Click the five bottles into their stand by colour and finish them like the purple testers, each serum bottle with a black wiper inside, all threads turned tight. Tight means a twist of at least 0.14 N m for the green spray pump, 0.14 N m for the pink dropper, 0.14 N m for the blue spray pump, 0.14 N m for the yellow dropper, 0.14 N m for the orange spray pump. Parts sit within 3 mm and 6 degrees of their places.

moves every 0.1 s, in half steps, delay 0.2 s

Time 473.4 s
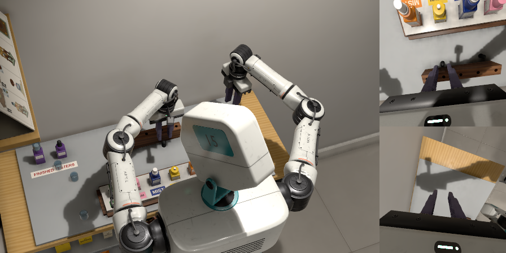C553 R568895570500600500549500413036e622840519 L506915543500600499406500465029e471836478

L500508500
L500504500
hold
hold
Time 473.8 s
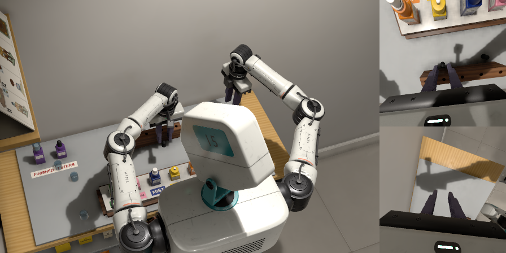C553 R568895570500600500549500413036e622840519 L506919543500600500406500465029e471839478

hold
L500518500
L500534500
L499540502
L499534502500500500478
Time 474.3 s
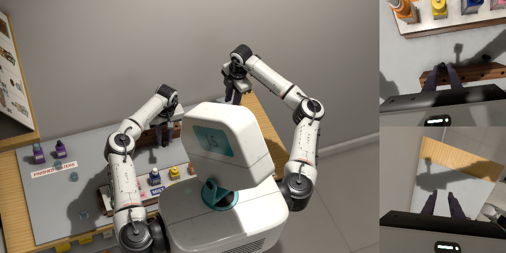C553 R568895570500600500549500413036e622840519 L506921543500600500406500465029e471840478

L500524500
L500512500
L500504500
hold
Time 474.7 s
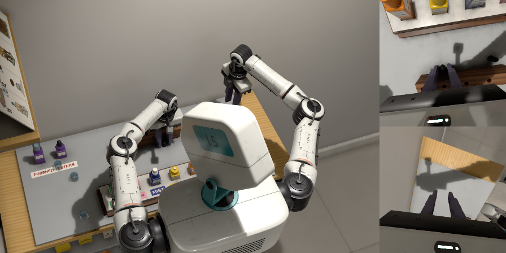C553 R568895570500600500549500413036e622840519 L506928544500600500406500465029e473844478

hold
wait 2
L500482500
L500462500
L500438500
